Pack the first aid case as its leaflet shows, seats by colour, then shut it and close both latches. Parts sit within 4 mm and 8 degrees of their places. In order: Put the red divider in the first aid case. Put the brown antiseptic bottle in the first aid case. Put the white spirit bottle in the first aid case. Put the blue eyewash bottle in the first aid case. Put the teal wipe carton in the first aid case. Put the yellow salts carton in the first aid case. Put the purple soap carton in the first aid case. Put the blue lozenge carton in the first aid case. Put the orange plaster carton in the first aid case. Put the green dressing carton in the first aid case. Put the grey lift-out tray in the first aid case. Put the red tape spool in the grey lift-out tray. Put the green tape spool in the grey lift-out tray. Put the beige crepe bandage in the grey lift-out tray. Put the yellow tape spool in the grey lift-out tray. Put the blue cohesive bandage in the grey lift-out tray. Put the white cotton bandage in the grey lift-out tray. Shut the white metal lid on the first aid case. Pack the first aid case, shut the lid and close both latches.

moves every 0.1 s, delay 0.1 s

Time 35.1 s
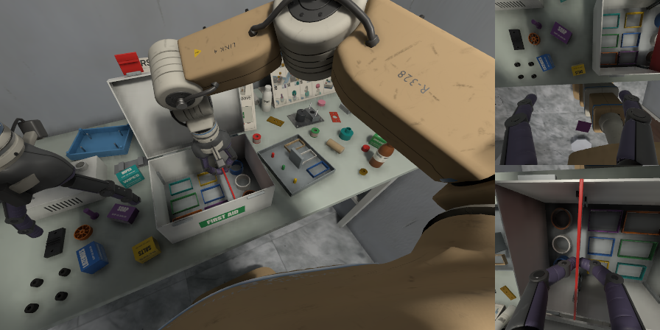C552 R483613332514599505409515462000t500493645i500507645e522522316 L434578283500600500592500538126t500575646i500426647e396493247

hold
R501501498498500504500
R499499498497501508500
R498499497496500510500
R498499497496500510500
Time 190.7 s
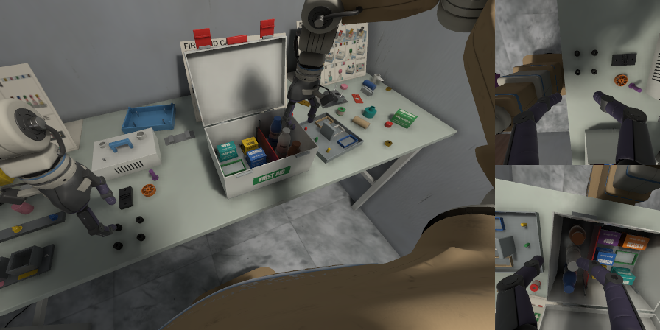C552 R538599364499600497417497444051t500437646i500506645e574510327 L428599293500600500461500592049t500533646i500468646e396503256

R516499505503483499500e509504500
R510499502502490499500e506507502
Re500504502
hold
hold
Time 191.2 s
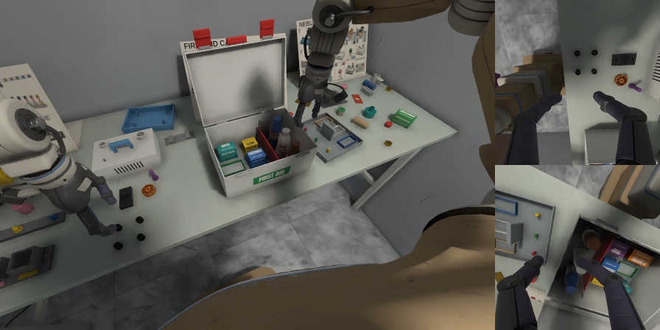C552 R543599366500600500427500432051t500437646i500506645e577512327 L428599293500600500461500592049t500533646i500468646e396503256

hold
hold
R499498499
R498498499
hold
hold
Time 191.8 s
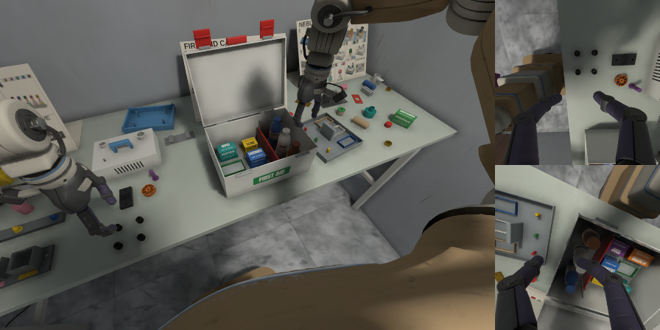C552 R542599366500600500427500432051t500437646i500506645e577512327 L428599293500600500461500592049t500533646i500468646e396503256

hold
B500499500
B500493500
B500485500
B500477500
B499469500
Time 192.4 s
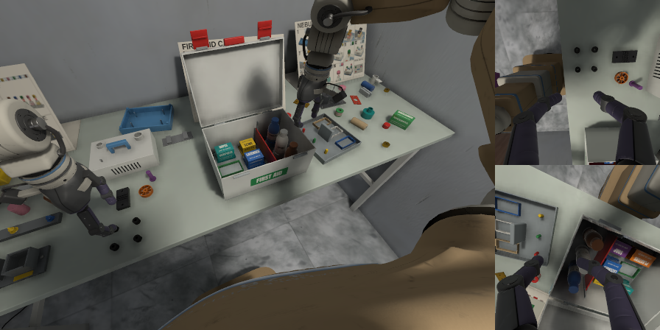C552 R543599366501600500427500432051t500437646i500506645e578512327 L428600293500600500461500592049t500533646i500468646e397503256

B499462500
B500455500
B500449500
B499442500
B499437500
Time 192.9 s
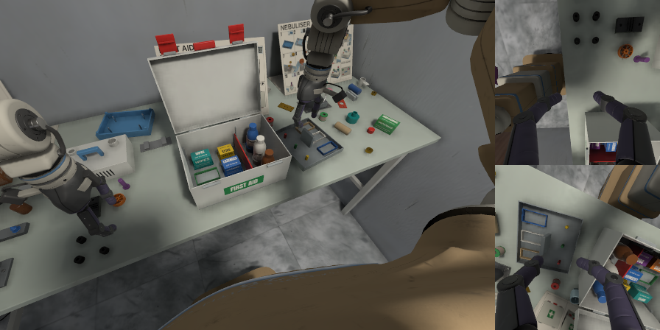C552 R542599366501600500427500432051t500437646i500506645e578512327 L428600293501600500461500592049t500533646i500468646e397503256

B500436499
B500431499
B499430500
B499428500
B499429500
